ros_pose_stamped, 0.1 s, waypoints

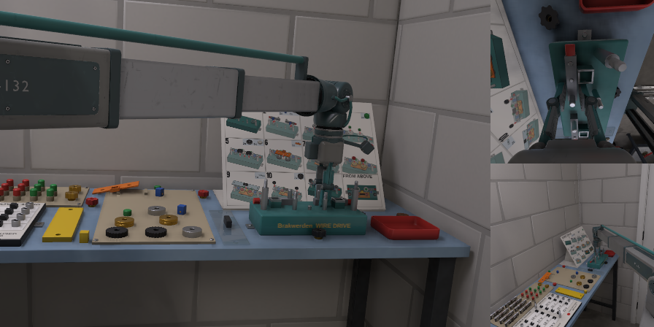R 627 -706 54, 0 0 -100, -100 0 0, 22. Base. Camera -416 -306 331, 96 -20 -19, -19 -98 6
pose: {position: {x: 0.6272, y: -0.7061, z: 0.0544}, orientation: {x: 0.706, y: -0.708, z: 0.002, w: 0.002}}
gripper: {position: 0.0223}
base: {forward: 0.0000, left: 0.0000, turn_left: 0.000}

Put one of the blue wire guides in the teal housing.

pose: {position: {x: 0.6272, y: -0.7053, z: 0.0684}, orientation: {x: 0.709, y: -0.705, z: -0.002, w: 0.002}}
base: {forward: -0.0001, left: 0.0000, turn_left: 0.000}
